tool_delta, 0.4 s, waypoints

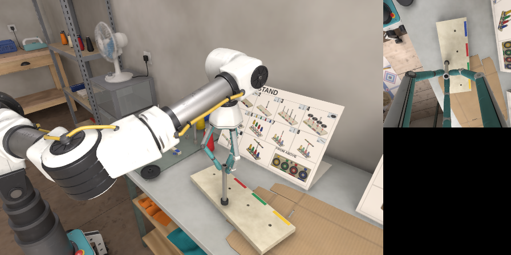R 68 455 550, 0 100 0, 99 0 -13, 12, tips 0 -15 198, 10 6 198, -10 5 198. Base. Camera 630, -3 50 87, 100 6 0

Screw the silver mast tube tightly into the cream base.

R499499502500501573488t500509497i490493496m510491496 B500500500
